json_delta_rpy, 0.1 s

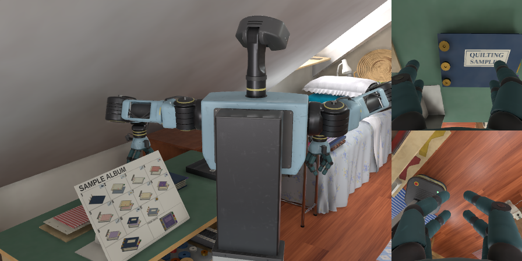R 468 -211 144, 0 0 -100, 42 -91 0, 20, tips 19 -18 131, 19 18 131, -19 18 131, -19 -18 131. L 407 550 141, 0 0 -100, 90 -43 0, 112, tips 19 66 131, 19 -66 131, -19 -66 131, -19 66 131. Base. Camera -1304 -157 850, 93 24 -29, 25 -97 -3

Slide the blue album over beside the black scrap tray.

{"right": {"position": {"x": 0.5, "y": -0.2, "z": -0.3}}, "left": {"position": {"x": 0.5, "y": -0.2, "z": -0.1}}, "base": {"forward": -0.4, "left": 0.2, "turn_left": 0.0}}
